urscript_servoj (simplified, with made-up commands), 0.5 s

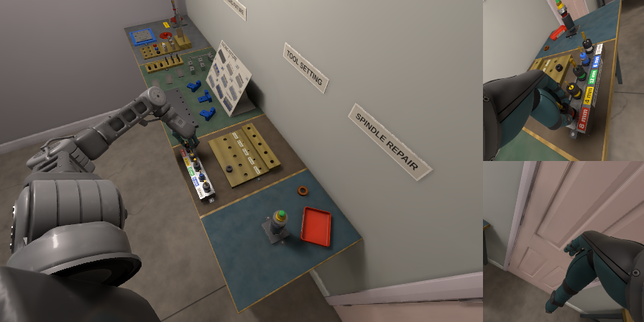R joints -1 70 49 135 85 -107 31, 344 -400 484, 0 0 -100, 100 0 0, 96, tips 15 -12 123, 21 106 124, 4 106 125, -13 107 122. L joints -38 51 43 74 99 -81 -95, 246 663 67, 0 0 -100, -66 75 0, 18, tips 15 -30 124, 24 -63 125, 6 -63 125, -10 -43 56. Torso joints 688. Base. Head 63 56. Camera 192 64 781, 25 50 -83, 89 -45 0
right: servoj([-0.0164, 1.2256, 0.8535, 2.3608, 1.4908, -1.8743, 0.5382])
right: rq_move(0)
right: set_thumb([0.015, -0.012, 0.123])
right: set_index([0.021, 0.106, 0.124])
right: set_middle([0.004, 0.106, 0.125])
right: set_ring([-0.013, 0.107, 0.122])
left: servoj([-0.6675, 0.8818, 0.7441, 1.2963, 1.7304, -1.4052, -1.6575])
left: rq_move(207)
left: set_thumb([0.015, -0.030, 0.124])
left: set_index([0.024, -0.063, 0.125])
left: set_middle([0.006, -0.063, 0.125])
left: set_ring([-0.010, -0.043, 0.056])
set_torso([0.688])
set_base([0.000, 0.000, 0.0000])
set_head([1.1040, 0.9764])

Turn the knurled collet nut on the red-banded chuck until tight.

right: servoj([-0.0167, 1.2243, 0.8544, 2.3614, 1.4905, -1.8754, 0.5377])
left: servoj([-0.5045, 1.0410, 0.5167, 1.1172, 1.7439, -1.6366, -2.0762])
left: rq_move(188)
left: set_thumb([0.015, -0.025, 0.124])
left: set_index([0.024, -0.068, 0.126])
left: set_middle([0.006, -0.068, 0.125])
left: set_ring([-0.010, -0.042, 0.056])
